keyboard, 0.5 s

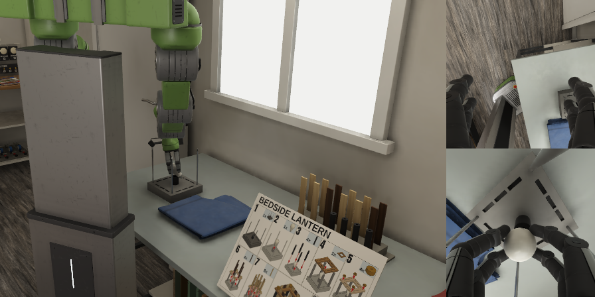R -180 719 1713, 14 99 -2, -10 3 99, 25, tips 18 -21 146, 18 20 145, -18 20 146, -18 -20 146. L -573 487 1777, 1 100 0, 87 0 49, 126, tips 18 74 147, 18 -74 147, -18 -74 147, -18 74 147. Base. Camera 826, 1 34 94, 100 -4 0

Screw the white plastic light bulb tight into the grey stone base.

R> e13 x15 thumb 1 3 -1 index 0 -6 -2 middle 0 -5 -2 ring 0 6 -2
